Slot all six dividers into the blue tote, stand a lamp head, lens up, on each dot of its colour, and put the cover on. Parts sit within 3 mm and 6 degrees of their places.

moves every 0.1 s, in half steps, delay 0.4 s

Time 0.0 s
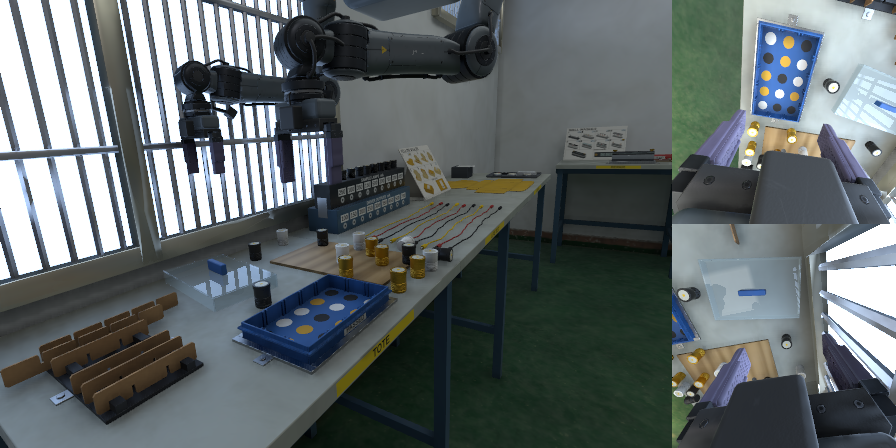C513 R418518478500600500418500557094e489469535 L488519410500600500418500557094e568464453

hold
B500500503
B500500511
B500500521
B500500531
B500500541
B500500550
B500500558
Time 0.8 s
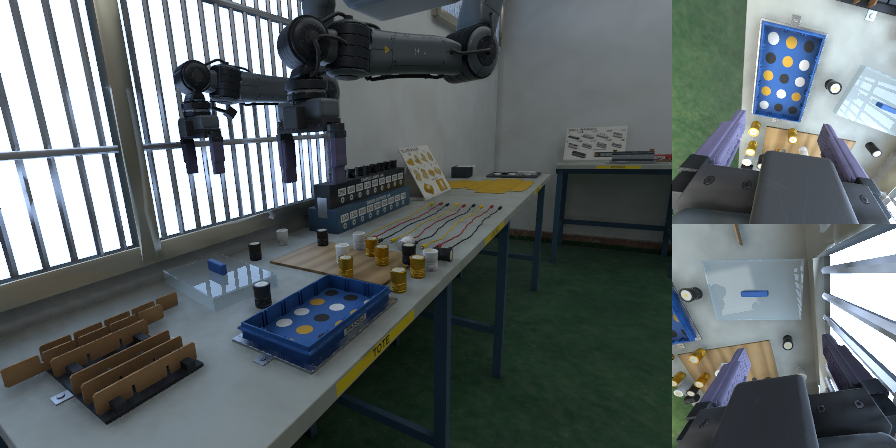C513 R419518475500600500417500555094e489469534 L490519408500600500417500555094e568464453

B500500564
B500500569
B500500573
B500500576
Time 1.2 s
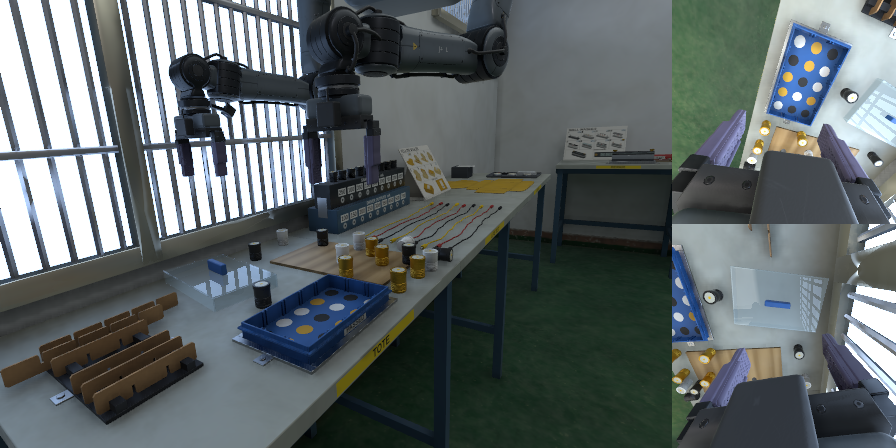C513 R425518458500600500410500544094e486469526 L505519401500600500410500543094e575464456

B500500577
B500500577
B500500575
B500500572
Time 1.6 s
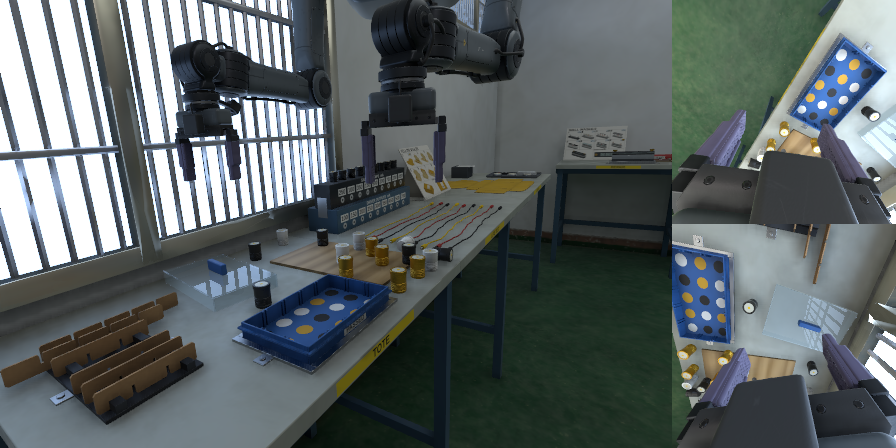C513 R439518433500600500403500523094e484469513 L529519395500600500403500523094e586464463

B500500567
B500500561
B500500553
B500500545
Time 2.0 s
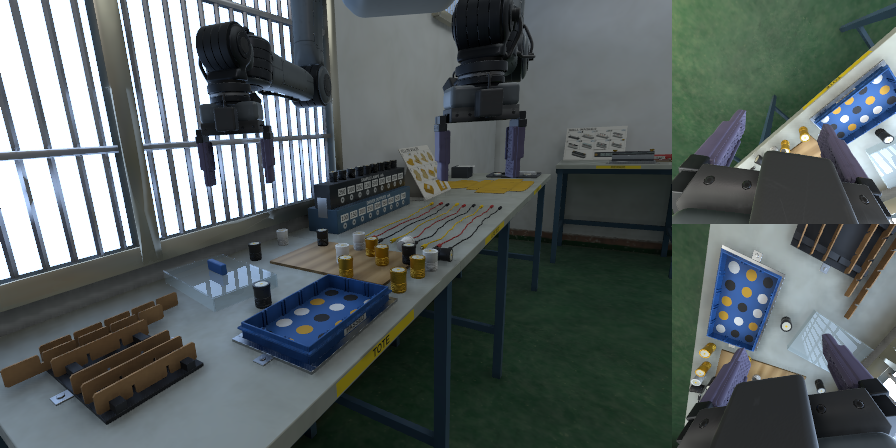C513 R460518409500600500400500499094e485469498 L557519393500600500400500499094e596464474

B500500537
B500500527
B500500516
B500500506
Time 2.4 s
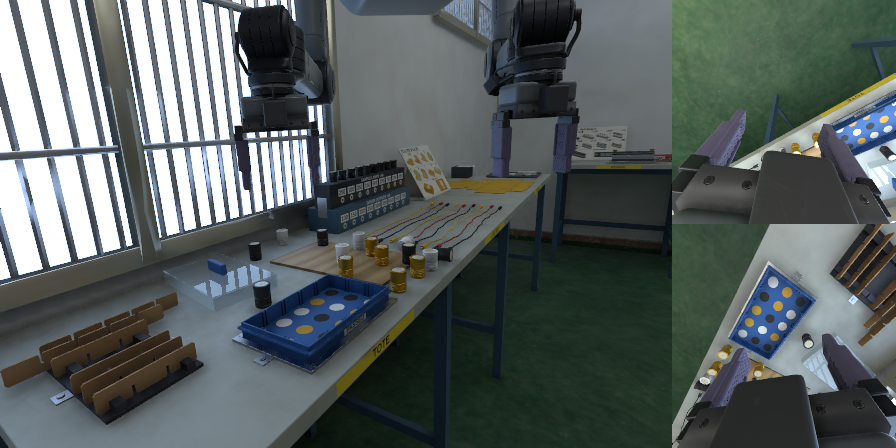C513 R480518395500600500402500481094e488469486 L578519397500600500402500481094e602464483

hold
hold
R500504500 L500504500
R500512500e500512500 L500512500e500512500
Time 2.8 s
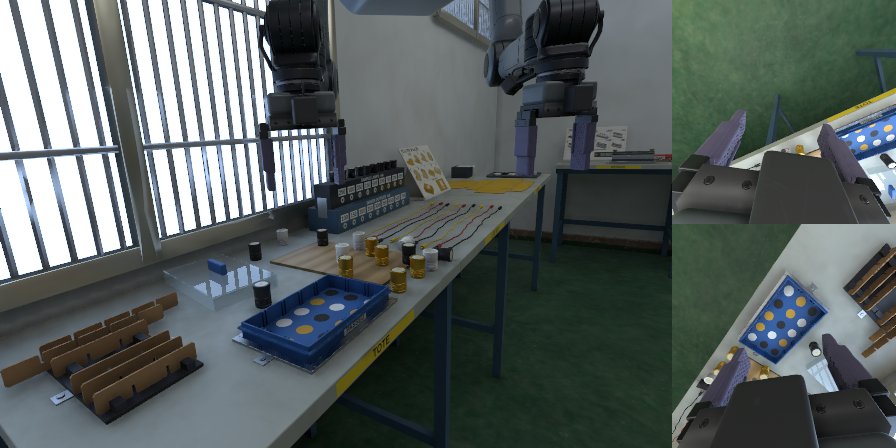C513 R488518390500600500403500474094e490469481 L586519400500600500403500474094e604464488

R500524500e500528500 L500524500e500528500
R500536500e500538500 L500536502e500538500
R500546500e500540500 L500546500e500540500
R500550500e500540500 L500550500e500540500
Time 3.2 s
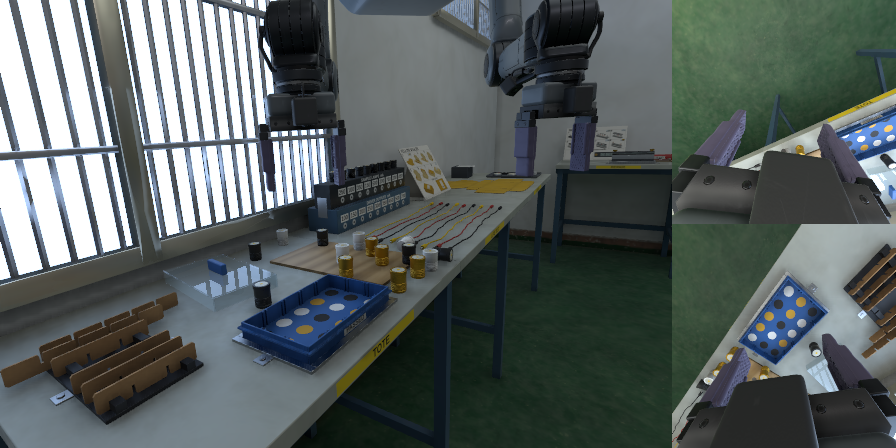C513 R488518390500600500403500474094e490469481 L585519399500600500403500474094e604464488

R500548500e500540500 L500546500e500540500
R500542500e500540500 L500542500e500540500
R500538500e500540500 L500540500e500540500
R500538500e500540500 L500540500e500540500
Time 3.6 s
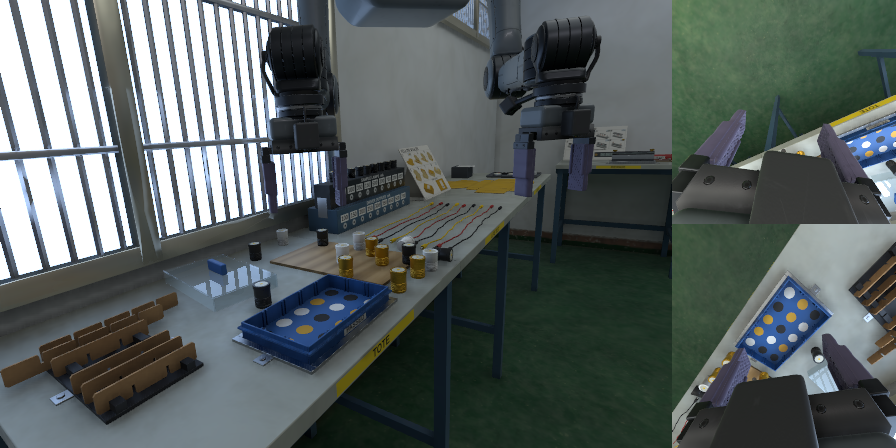C513 R488528390500600500403500474094e490476481 L585528400500600500403500474094e604472488

R500538500e500540500 L500540500e500540500
R500538500e500540500 L500538500e500540500
R500540500e500540500 L500538500e500540500
R500538500e500540500 L500538500e500540500
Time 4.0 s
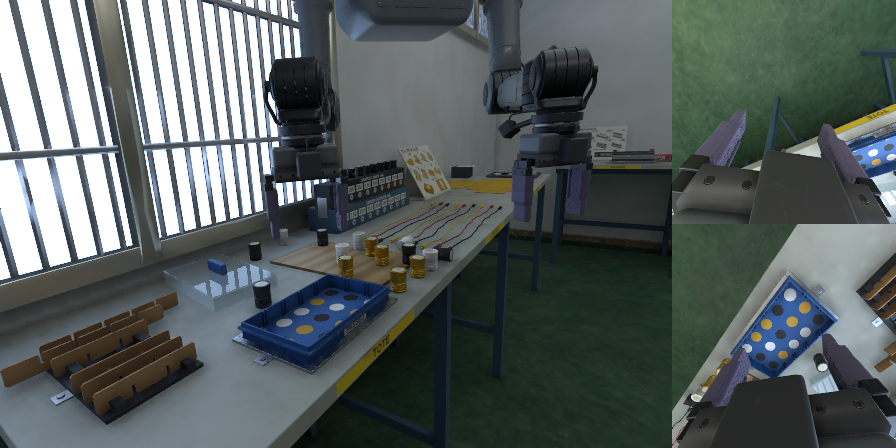C513 R488537390500600500403500474094e490485481 L585538400500600500403500474094e604480488

R500538500e500540500 L500538500e500540500
R500538500e500540500 L500536500e500540500
R500532500e500540500 L500532500e500540502
R500520500e500532500 L500522500e500532502
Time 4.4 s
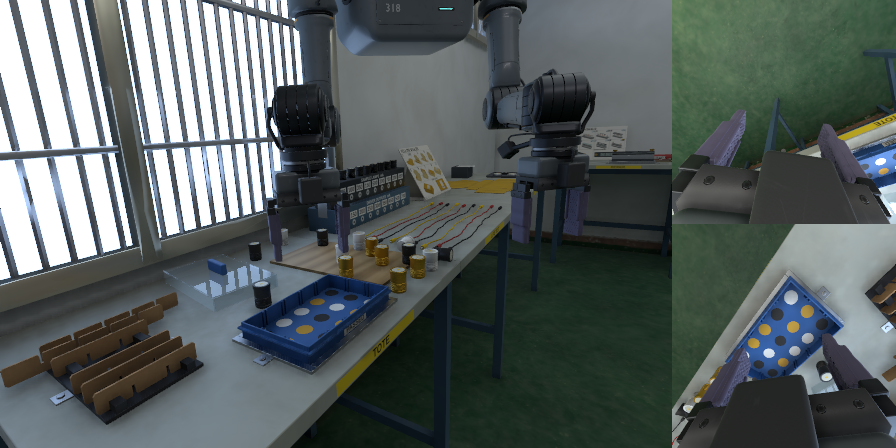C513 R488546390500600500403500474094e490494481 L586547400500600500403500474094e604489488

hold
hold
hold
hold
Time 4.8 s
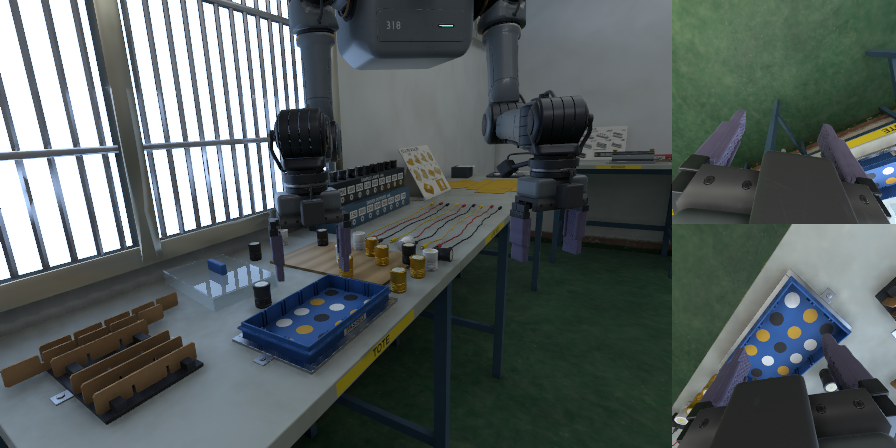C513 R488554390500600500403500474094e490503481 L586555400500600500403500474094e604499488

hold
R486502502500504500460
R467504506500508500460
R440508512500514500460
R417510515500522500500
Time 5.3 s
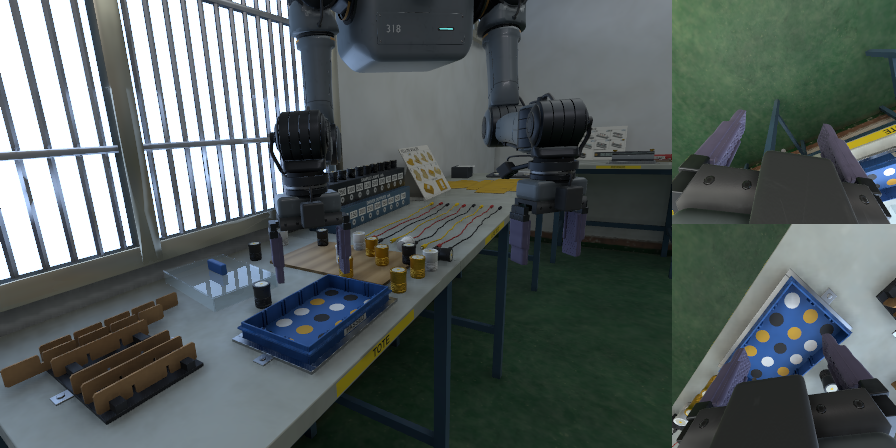C513 R488554390500600500403500474094e490505481 L585555400500600500403500474094e604500488

R405512518500526500500
R403512517500524500460 L500500500
R401512517500524502471
R399510517500526502500
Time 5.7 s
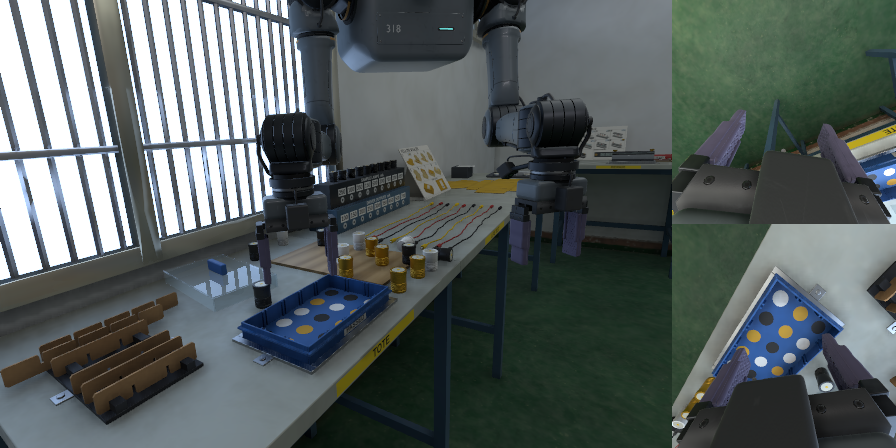C513 R481555392500600500402500480094e490505481 L586555400500600500403500474094e604500488

R399510517500526500500
R401510517500526500500
R401510517500526502500
R401512517500526502500
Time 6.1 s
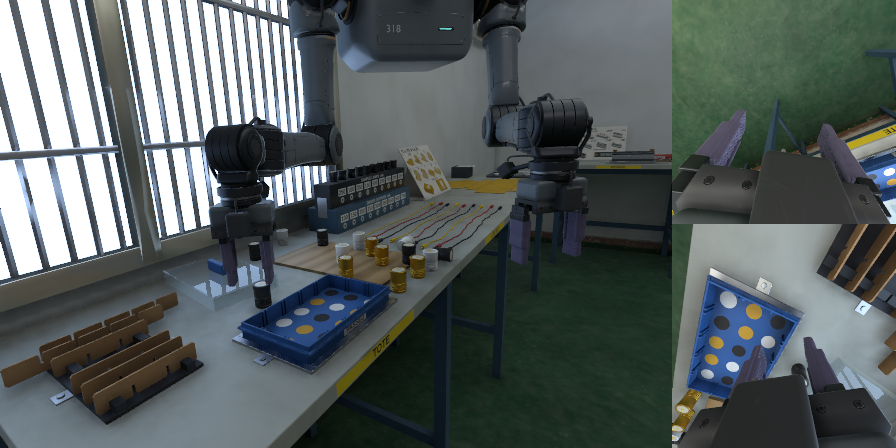C513 R459557395500600500400500499043e489505480 L586555400500600500403500474094e604500488

R401512517500524502500
R401510517500524502500
R401510519500526500500
R401510519500526500500
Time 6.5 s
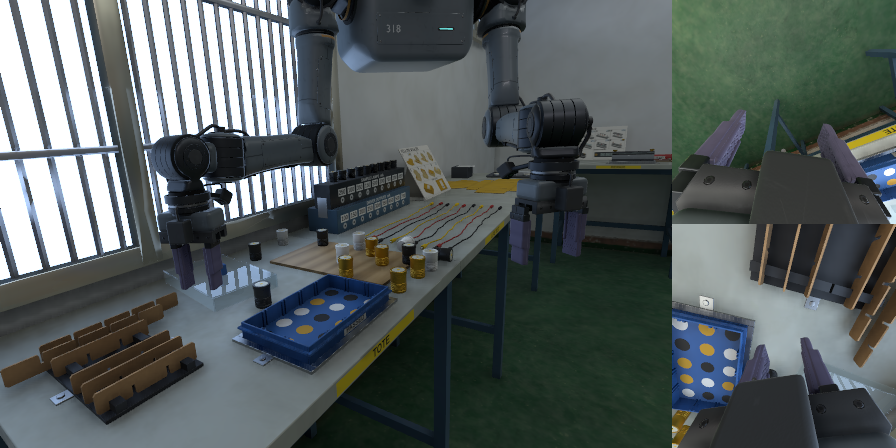C513 R436560399501600500402501520042e485504475 L586555400500600500403500474094e604500488

R403510515500524502500
R411510514502522502500
R434506511500518500500
R458504509500512500500
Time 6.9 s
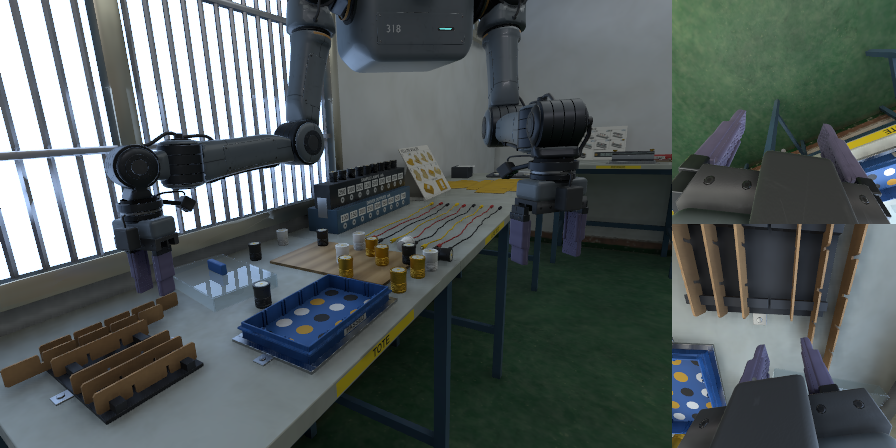C513 R414562402501600500408501539042e476502468 L586555400500600500403500474094e604500488

R483502504
R496500501
hold
hold
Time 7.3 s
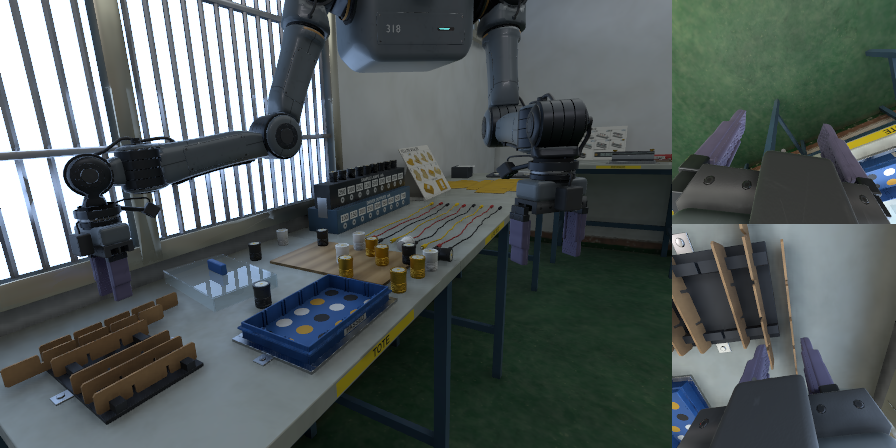C513 R395564405500600500416500554042e465498461 L585555400500600500403500474094e604500488

hold
hold
R502502498
hold
R500500498
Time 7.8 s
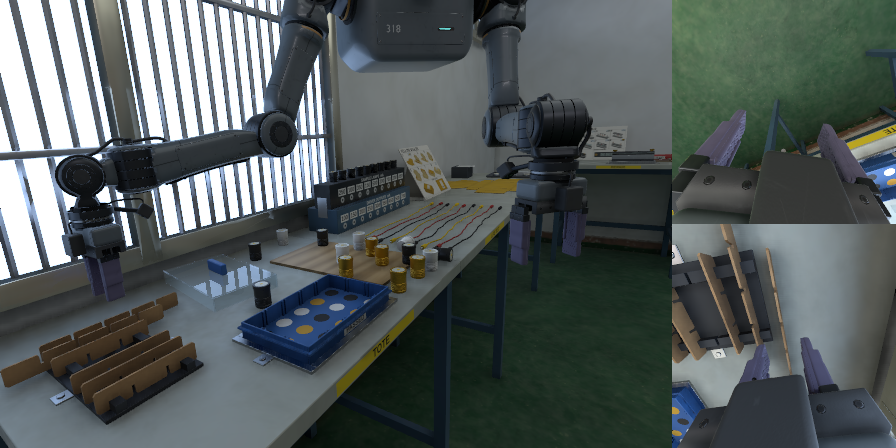C513 R393565406500600500417500555042e463497461 L586555400500600500403500474094e604500488

hold
hold
hold
R502516502
R503534504500502500500
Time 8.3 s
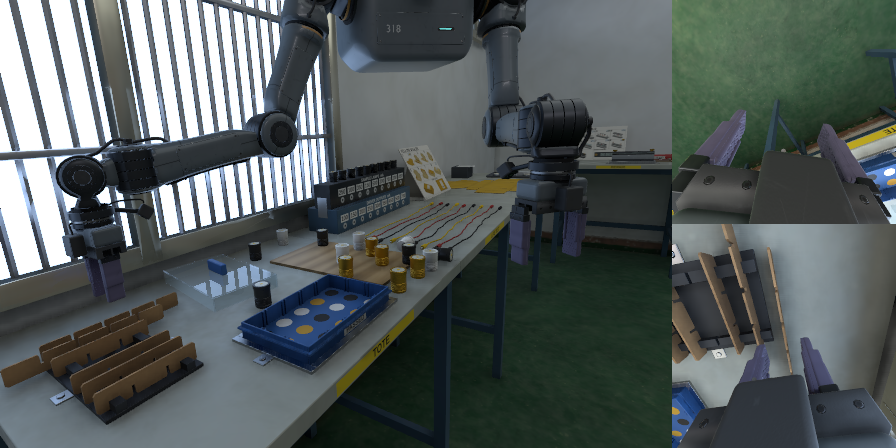C513 R393565406500600500417500555042e464497461 L586555400500600500403500474094e604500488

R505552505500504500500
R503560504500504500460
R501544504500502502460
R502524502500500502460
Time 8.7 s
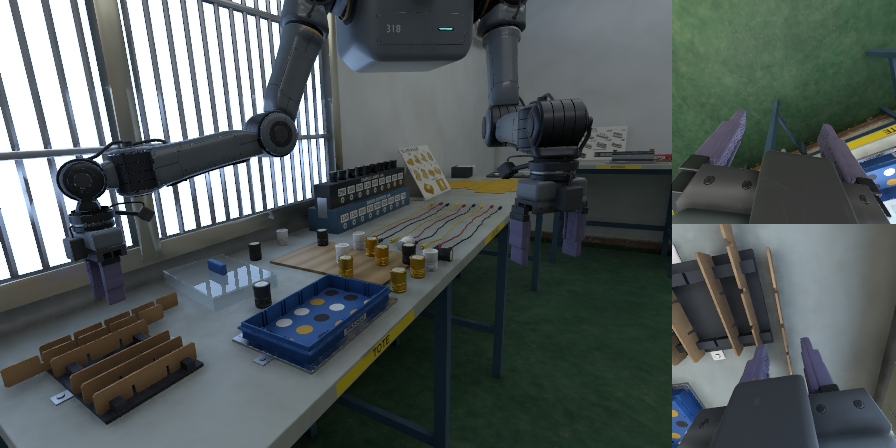C513 R393567406500600500417500555042e463497460 L585555400500600500403500474094e604500488

R502512500
R498506502500500500471
hold
hold
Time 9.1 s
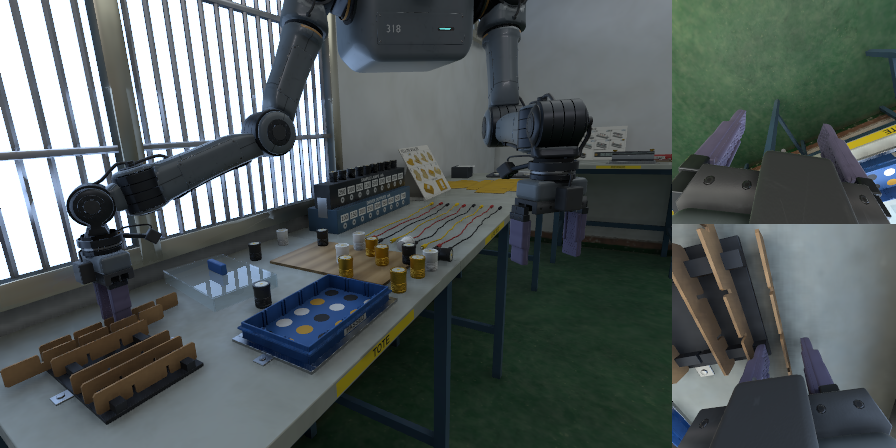C513 R394578407500600500418500557036e463496459 L586555400500600500403500474094e604500488

hold
hold
hold
hold
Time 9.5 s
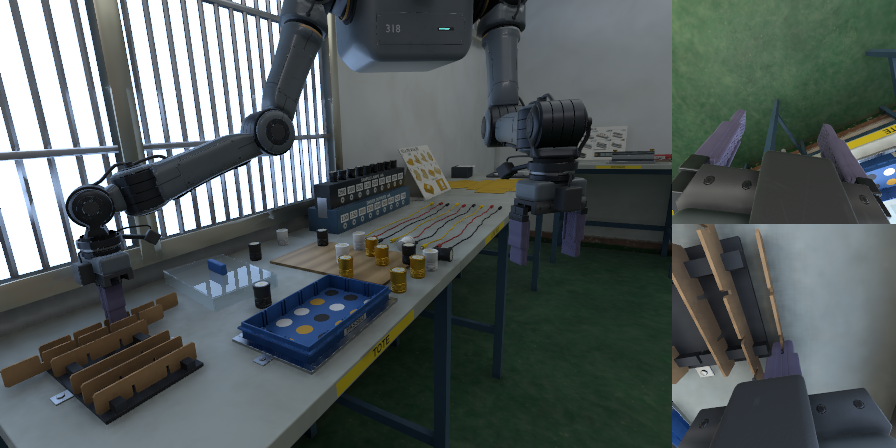C513 R393578406501600500418501557002e463496459 L585555400500600500403500474094e604500488

R504492503
R504470503
R506438501
R516420498
R551438497
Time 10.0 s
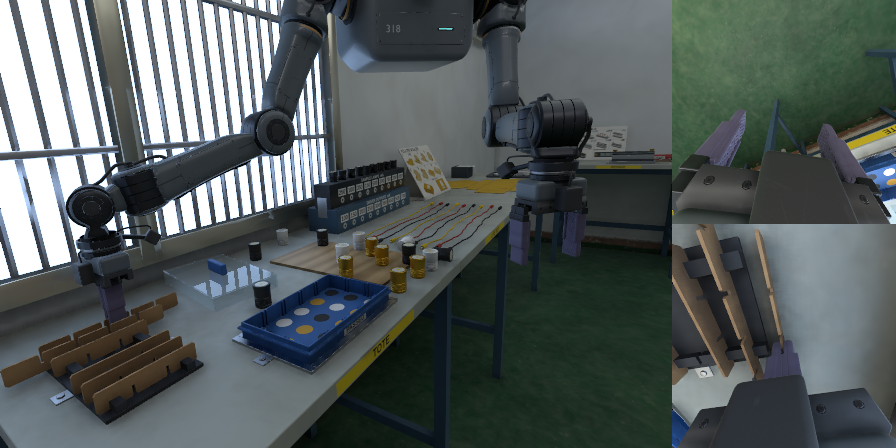C513 R393578406500600500418500557002e462496459 L585555399500600500403500474094e604500488

R587468496
R605490496
R607498496
R606500494
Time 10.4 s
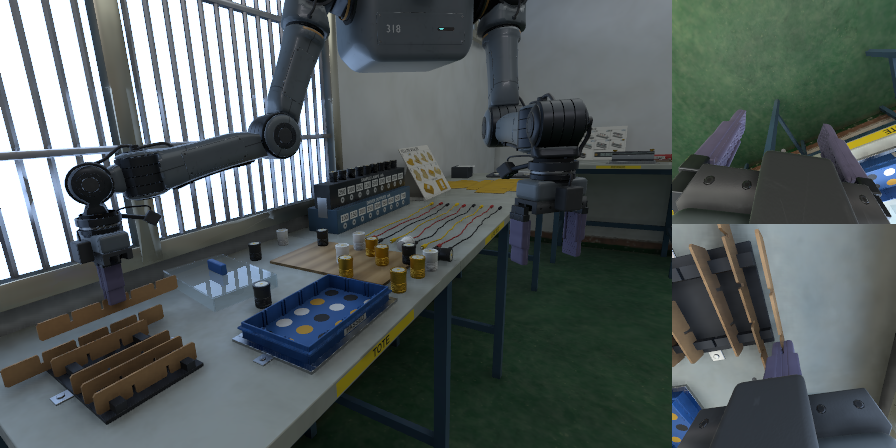C513 R395566407500600500418500557002e466499462 L585555400500600500403500474094e604500488

R606502494
R606502494
R605500496
R605500496
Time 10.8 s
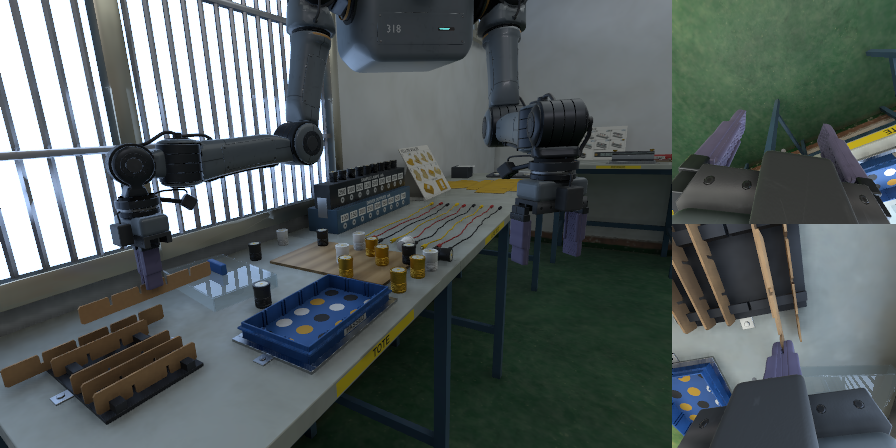C513 R416561406500600500418500557002e479503471 L586555400500600500403500474094e604500488

R606500494
R606500494
R604500494
R603500496
